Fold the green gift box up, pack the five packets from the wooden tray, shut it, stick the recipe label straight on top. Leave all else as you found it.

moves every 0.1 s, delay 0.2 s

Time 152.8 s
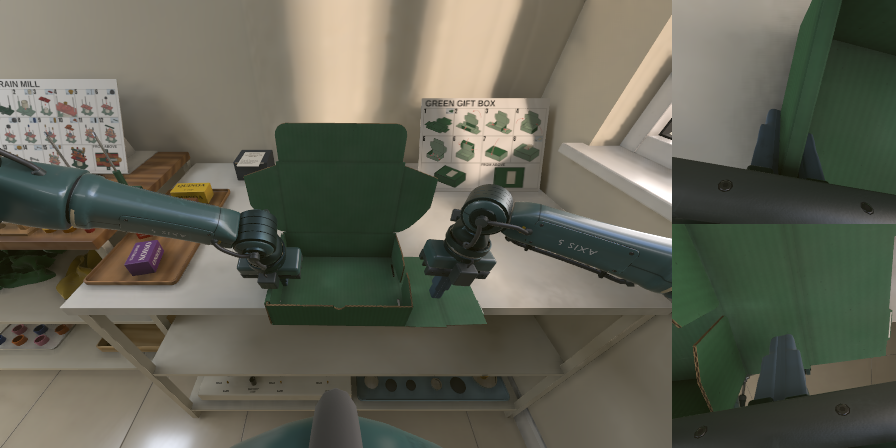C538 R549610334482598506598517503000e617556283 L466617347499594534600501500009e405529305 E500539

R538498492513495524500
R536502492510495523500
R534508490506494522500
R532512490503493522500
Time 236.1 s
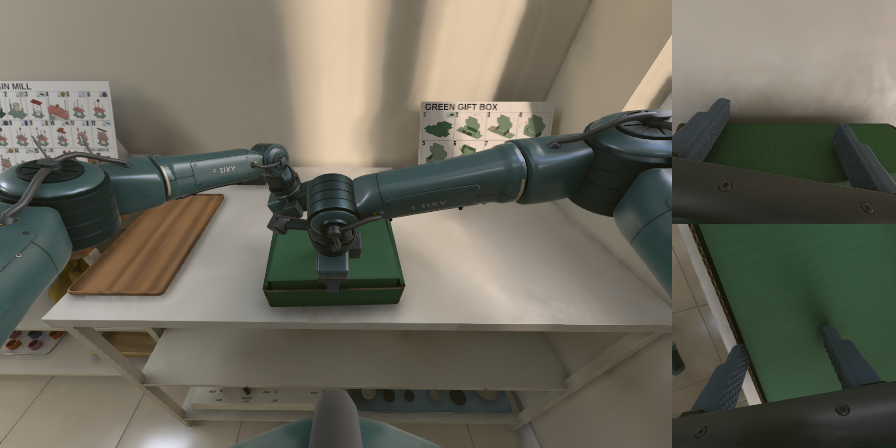C538 R495596337497594534497466594070e569528314 L482606381534593514594466498097e422540313 E500539

R500506500
R499501500501500499500
R499499500497500499500
R499497500494500499500
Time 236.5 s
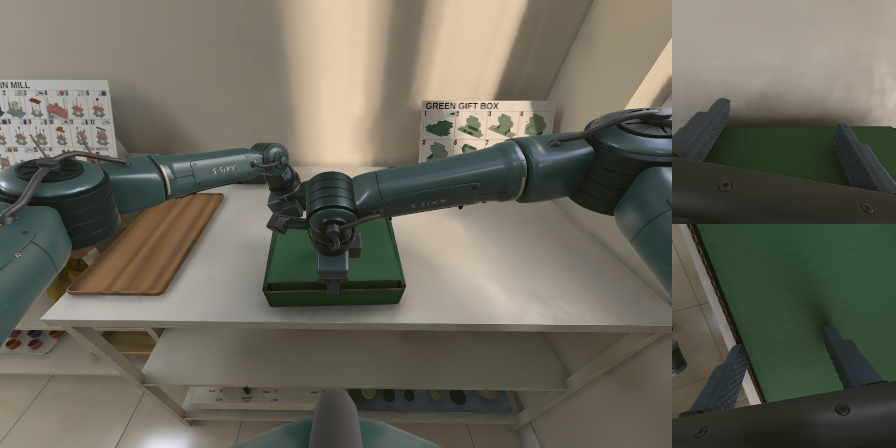C538 R495596337498594533497467594072e569528313 L482606381534593514594466498097e423540313 E500539

R500495501492500500500
R500495500492500500509
R500497499495500500500
R499499497498500500518
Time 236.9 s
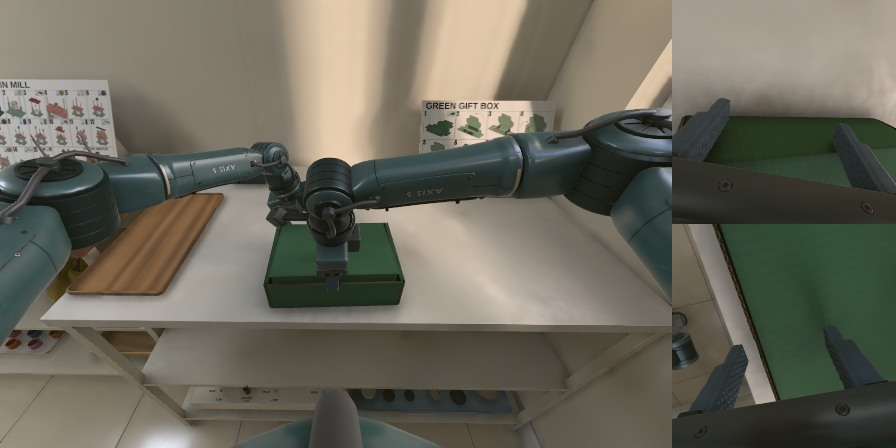C538 R495594336499597522497478597073e569528313 L482606381534593514594466498097e423540312 E500539

R500501496
R500501496
hold
hold
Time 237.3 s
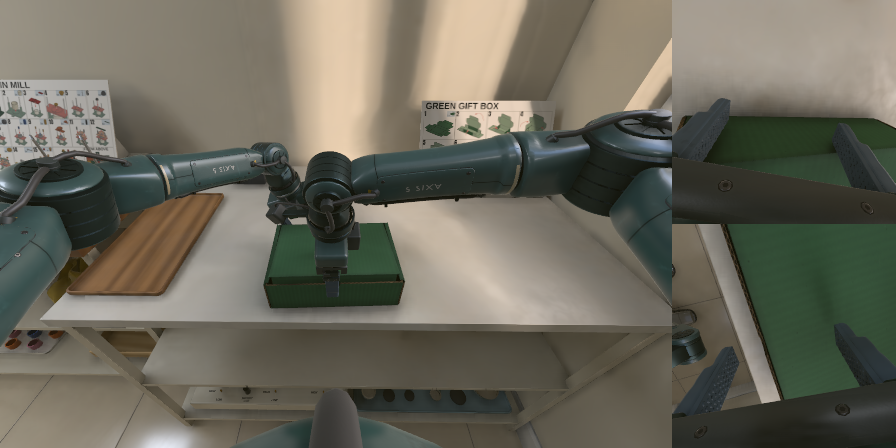C538 R495594335499598521497479598091e569528313 L482606381534593514594466498097e423540312 E500539

R500501500
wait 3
R500507498
R500513497501500500500
R500516496
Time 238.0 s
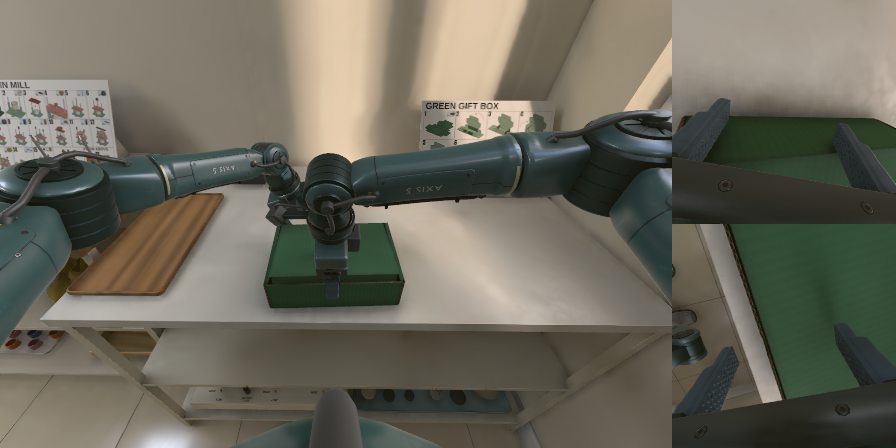C538 R495594335499598521497479598091e569528313 L482606381534593514594466498097e423540312 E500539

R500514496501500500500
R500510497
R500505498
hold
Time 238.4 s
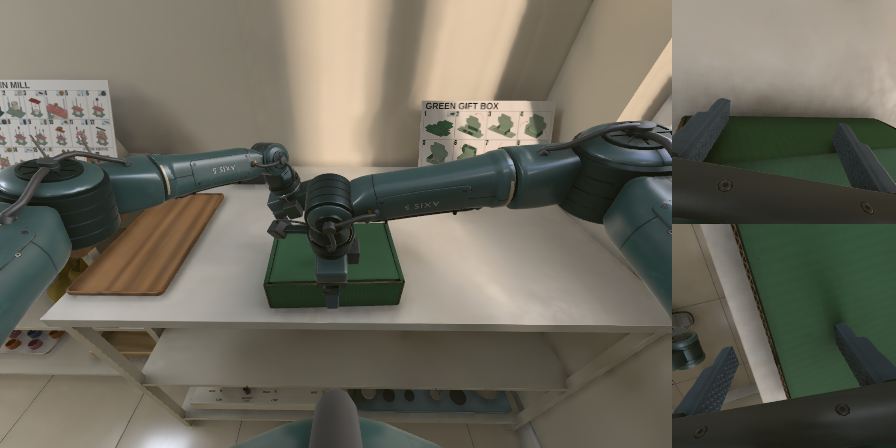C538 R495600333499597522497477597091e569531314 L482606381534593514594466498097e423540312 E500539

hold
R503480497 L486486507501500499460
R508461495499499500469 L471472512503500498460
R522459497 L462465510505501499460e473480490
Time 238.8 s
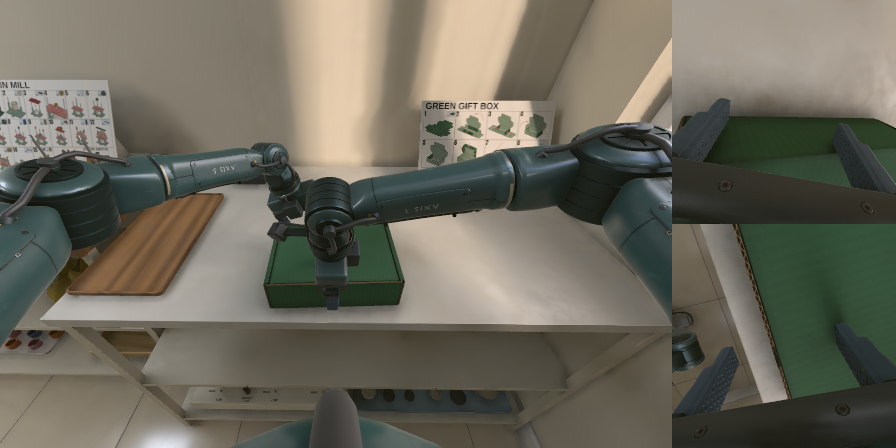C538 R496598332499598522497478597091e569530313 L480604382534593514594466497093e421539312 E500539

R538471498 L461469502507504501460
R548479500e544488482 L461472492510507505460
R550483501499501500500 L460475482513509508460
R550484501 L460477478514510510500
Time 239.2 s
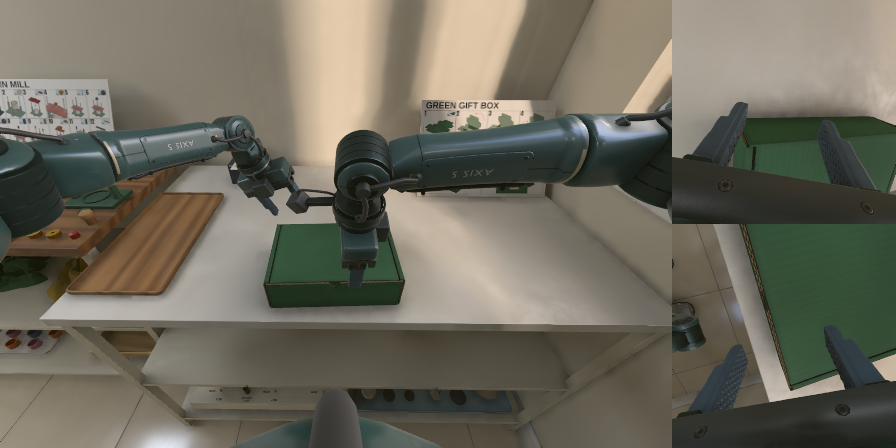C538 R507585332499597522496478597069e579524310 L465592384534592521594467491062e412533309 E500539

R551485501 L460478477514510510500
R551485501499500499500 L461478477514510510500
R550485500 L460478476514510510500
R550484501499500500500 L461478477513510510500
